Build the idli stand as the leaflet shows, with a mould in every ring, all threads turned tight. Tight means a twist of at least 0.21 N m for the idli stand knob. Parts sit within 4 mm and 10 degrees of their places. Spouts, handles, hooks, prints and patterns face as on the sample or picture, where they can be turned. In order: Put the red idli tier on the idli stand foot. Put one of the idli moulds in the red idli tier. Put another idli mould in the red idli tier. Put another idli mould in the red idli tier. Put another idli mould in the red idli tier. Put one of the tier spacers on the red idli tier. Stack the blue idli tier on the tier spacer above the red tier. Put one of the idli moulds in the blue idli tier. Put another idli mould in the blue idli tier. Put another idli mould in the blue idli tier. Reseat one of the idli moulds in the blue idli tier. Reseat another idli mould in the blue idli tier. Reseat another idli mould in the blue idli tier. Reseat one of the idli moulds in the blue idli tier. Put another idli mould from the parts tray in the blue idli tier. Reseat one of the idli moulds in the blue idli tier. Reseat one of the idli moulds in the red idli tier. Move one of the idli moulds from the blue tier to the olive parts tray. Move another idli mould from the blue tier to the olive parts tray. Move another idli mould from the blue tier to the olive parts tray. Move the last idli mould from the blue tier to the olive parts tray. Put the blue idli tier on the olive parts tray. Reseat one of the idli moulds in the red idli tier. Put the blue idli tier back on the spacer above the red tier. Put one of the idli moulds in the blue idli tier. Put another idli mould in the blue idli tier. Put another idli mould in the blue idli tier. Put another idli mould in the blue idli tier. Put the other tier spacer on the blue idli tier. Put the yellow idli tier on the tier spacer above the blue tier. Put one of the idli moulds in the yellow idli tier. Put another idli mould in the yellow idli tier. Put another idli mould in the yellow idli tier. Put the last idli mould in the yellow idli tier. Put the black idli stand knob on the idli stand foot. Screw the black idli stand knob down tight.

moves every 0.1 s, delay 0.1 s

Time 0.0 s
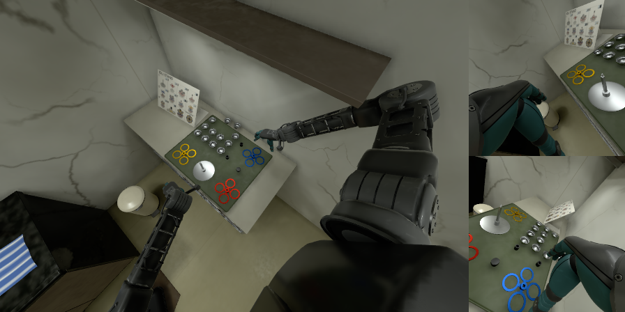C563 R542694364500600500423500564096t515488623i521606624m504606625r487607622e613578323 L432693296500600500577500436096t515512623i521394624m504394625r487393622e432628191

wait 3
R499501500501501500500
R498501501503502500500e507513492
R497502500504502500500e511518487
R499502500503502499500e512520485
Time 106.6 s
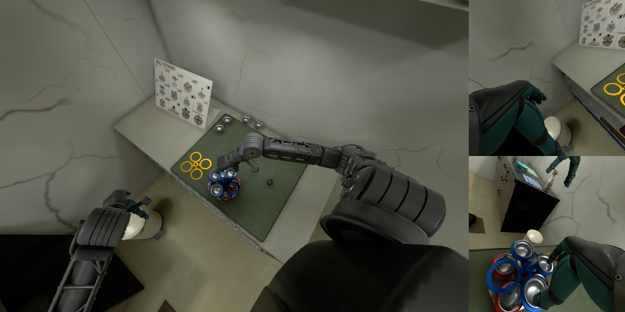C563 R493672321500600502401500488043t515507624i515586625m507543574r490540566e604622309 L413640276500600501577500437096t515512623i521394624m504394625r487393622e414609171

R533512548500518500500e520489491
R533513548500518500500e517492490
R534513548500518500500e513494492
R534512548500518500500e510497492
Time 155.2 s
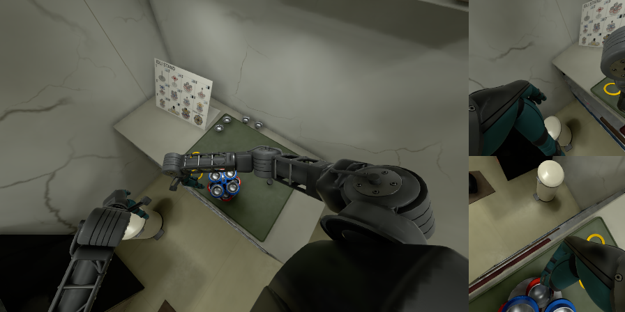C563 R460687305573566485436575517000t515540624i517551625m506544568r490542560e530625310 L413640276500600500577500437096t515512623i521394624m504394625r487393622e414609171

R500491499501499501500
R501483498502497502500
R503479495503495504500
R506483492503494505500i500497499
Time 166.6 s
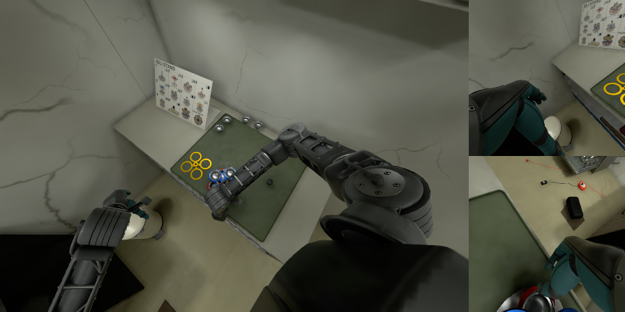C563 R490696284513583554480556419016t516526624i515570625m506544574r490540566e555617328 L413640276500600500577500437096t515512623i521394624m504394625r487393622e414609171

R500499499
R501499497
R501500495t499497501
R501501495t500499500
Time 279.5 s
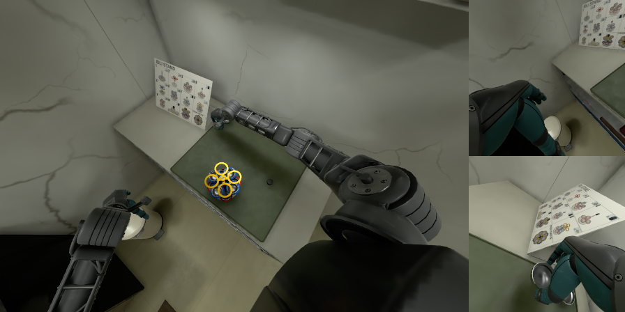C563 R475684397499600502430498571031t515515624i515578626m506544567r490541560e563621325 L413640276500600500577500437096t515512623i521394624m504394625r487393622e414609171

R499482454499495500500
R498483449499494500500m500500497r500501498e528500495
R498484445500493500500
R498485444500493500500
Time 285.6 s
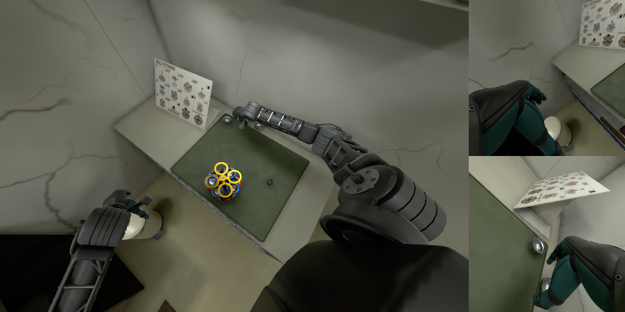C563 R511687409522595521429501571042t515507624i515586626m506544574r490541566e584617325 L413640276500600500577500437096t515512623i521394624m504394625r487393622e414609171

R515515530503503498500
R509511518
R504506508
hold
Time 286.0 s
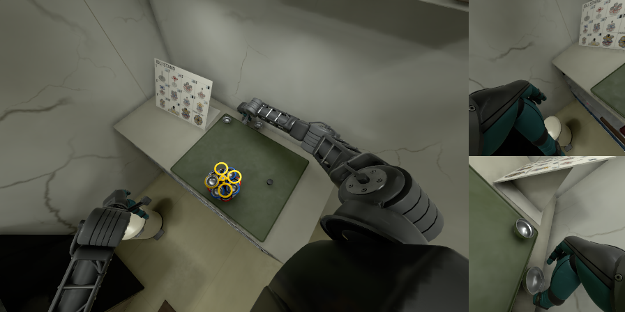C563 R518693422526594523432500574042t515507624i515586626m506544574r490541566e575617327 L413640276500600500577500437096t515512623i521394624m504394625r487393622e414609171

hold
hold
R501507500501500501500
R502514500
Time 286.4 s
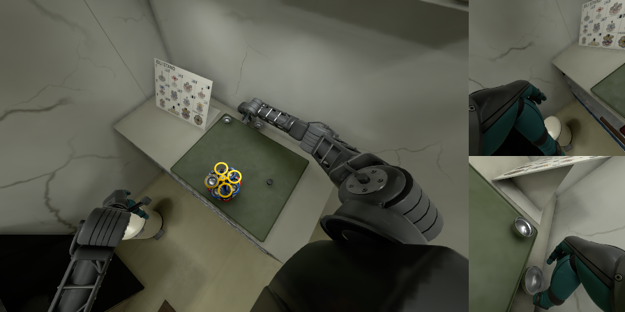C563 R518693423525594523432500574042t515507624i515586626m506544574r490541566e575617327 L413640276500600500577500437096t515512623i521394624m504394625r487393622e414609171

R501517499501500501500
R500514500t500505500i500497500
R500510500
R500506501t500505500i500497500
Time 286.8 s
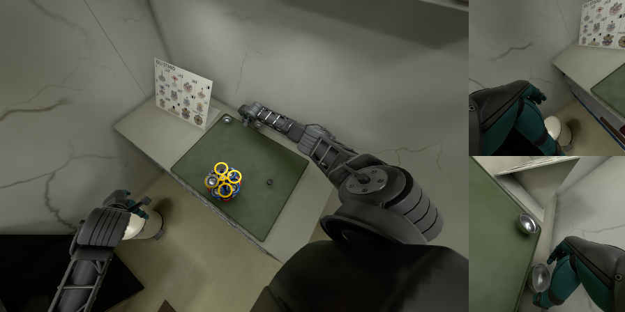C563 R518699423524594524432498574041t515508624i515586626m506544574r490541566e572619326 L413640276500600500577500437096t515512623i521394624m504394625r487393622e414609171

R499503500t500504500i500496500
R499501500t500504500i500496500
Ri500496500
R501499500t500501500
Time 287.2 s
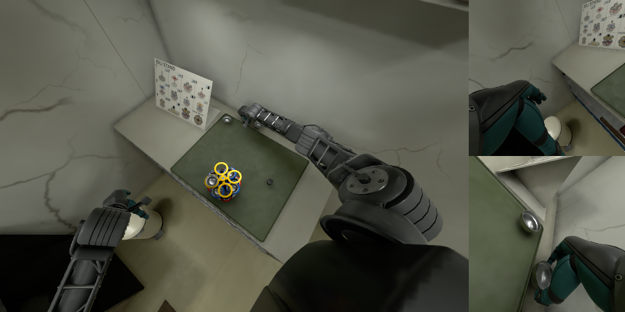C563 R518700423524594525432498574034t515514624i515581626m506544574r490541566e571619326 L413640276500600500577500437096t515512623i521394624m504394625r487393622e414609171

R501494500t501507499i501491499m500500498r500500498
R500486499t501514498i502486498m500500497r500500497
R499478496t501516498i502485498m500500497e519492503
R498473492t501518498i502484498m500500497r500500497
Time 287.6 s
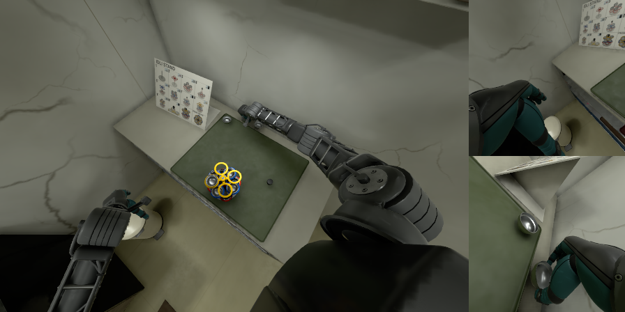C563 R518697422524594525432498574032t515514624i515579625m506544572r490541564e573619326 L413640276500600500577500437096t515512623i521394624m504394625r487393622e414609171

R498473485m500500497r500500497
R496474477m500500497
R494477467i501483497m500500497r500501497
R493480460
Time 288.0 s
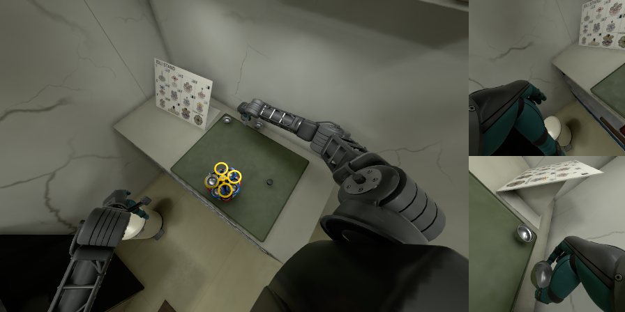C563 R517686415524594525432498574031t515515624i516579626m506544568r490541561e583615327 L413640276500600500577500437096t515512623i521394624m504394625r487393622e414609171

R492484452m500500497r500501497
R491486447
R490487444t501517497m500500497r500501497
R489488444
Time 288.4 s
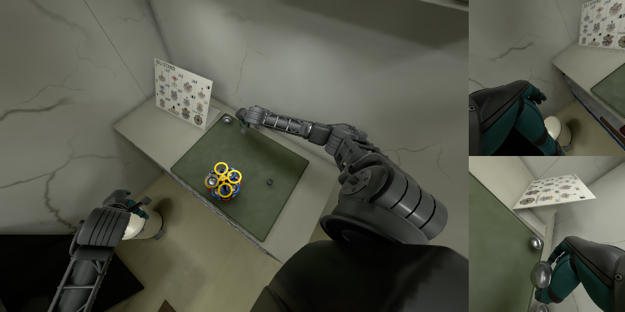C563 R514680396524594525432498574031t515515624i515579625m506544565r490542558e595613323 L413640276500600500577500437096t515512623i521394624m504394625r487393622e414609171

R490488444
R490488444m500501499
R490488443
R490489443
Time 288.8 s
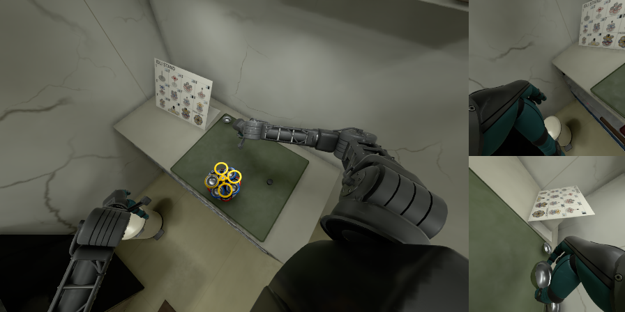C563 R510675373524594525432498574032t515515624i515579625m506544563r490543556e601613320 L413640276500600500577500437096t515512623i521394624m504394625r487393622e414609171

R490489443e502507492
R490489443e499509492
R490488444
R490488443
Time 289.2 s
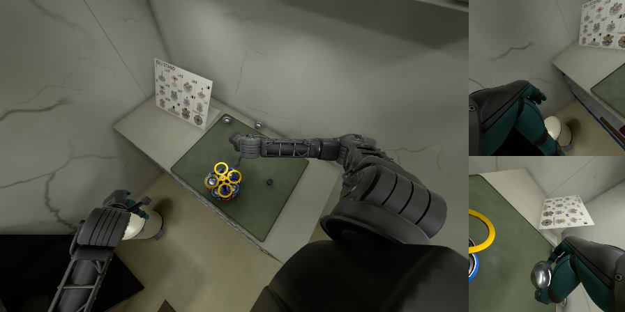C563 R506670350524594525432498574032t515515624i515579625m506545563r490543556e602616316 L413640276500600500577500437096t515512623i521394624m504394625r487393622e414609171

R490488443
R490489444
R490491448
R491493453
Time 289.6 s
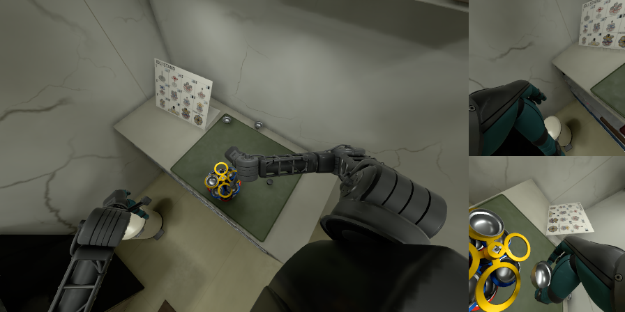C563 R502665327524594525432498574032t515515624i515579625m506545563r490543556e599624310 L413641276500600500577500437096t515512623i521394624m504394625r487393622e414609171

R493498463
R496502474
R498503487
hold
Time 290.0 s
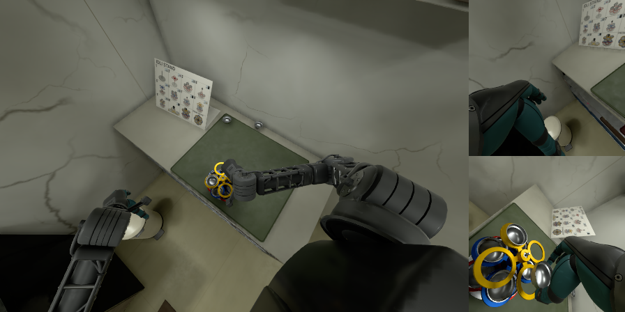C563 R500664314524594525432498574032t515515624i515579625m506545563r490543556e594631304 L413640276500600500577500437096t515512623i521394624m504394625r487393622e414609171

hold
Rt502517498i501484498
hold
R501502500e501498503
R502507500
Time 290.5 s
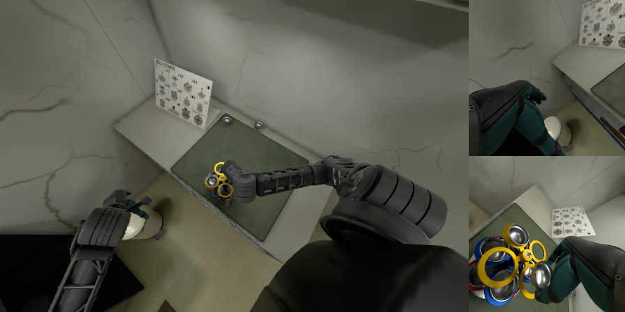C563 R500665313524594524432498574032t516515625i515579625m506545563r490543556e593631304 L413640276500600500577500437096t515512623i521394624m504394625r487393622e414609171

R503511500
R502513500
R501512500
R500511500
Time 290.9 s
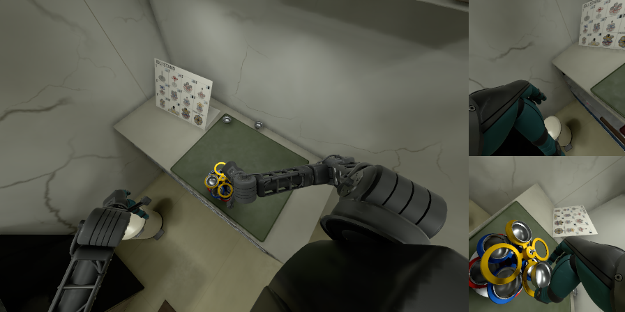C563 R501668313524594524432498574032t516515625i515579626m506545563r490543556e595631304 L413640276500600500577500437096t515512623i521394624m504394625r487393622e414609171

R500508500t501508499i501491499
Rt499500500i500499500
R500502500t500498500i500502500
Rt500496500i500504500
